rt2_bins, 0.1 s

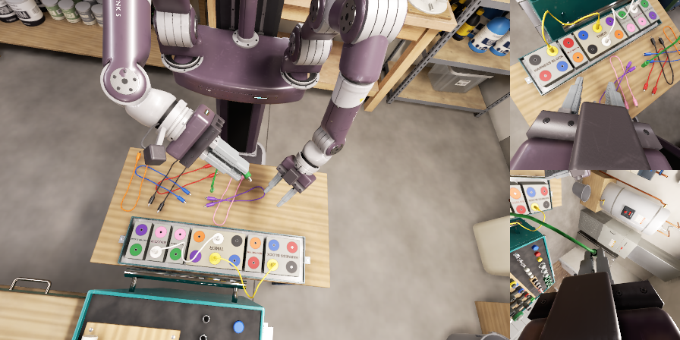R 509 28 448, 32 83 -46, -42 56 71, 10. L 455 143 176, 45 -45 -77, -68 -73 3, 44. Base. Camera 706 28 873, -42 6 -90, -8 99 11

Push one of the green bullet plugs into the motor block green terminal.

0 126 115 137 130 130 122 254 133 116 119 129 129 128 136 128 128 128
